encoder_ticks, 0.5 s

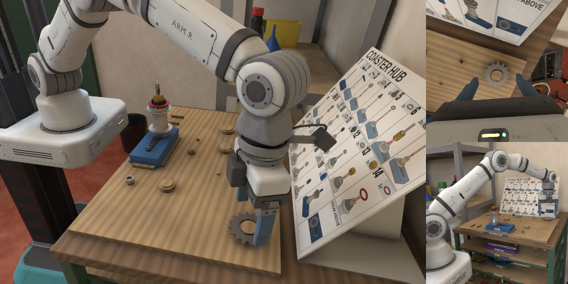R joints 31 49 62 0 69 129, 645 -357 916, 0 0 -100, 34 -94 0, 84. Torso joints 431. Camera 618 -668 1241, -11 84 -52, 99 16 4
2405,2604,2754,2048,2836,3512,84,431

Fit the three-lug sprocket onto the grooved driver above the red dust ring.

2405,2606,2759,2047,2827,3513,84,431
